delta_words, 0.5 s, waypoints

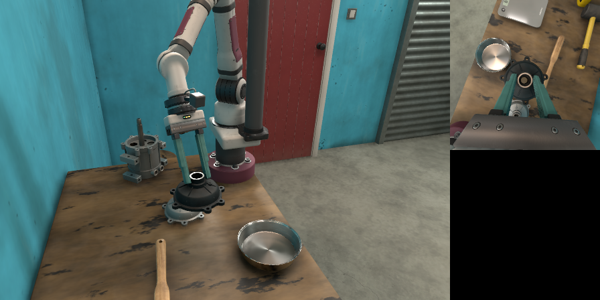R -61 372 599, 22 88 -42, -88 -1 -47, 36. Camera 576, 0 46 89, 100 0 0

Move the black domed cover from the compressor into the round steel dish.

R right 141 down 49 near 26 ccw 15 close 36
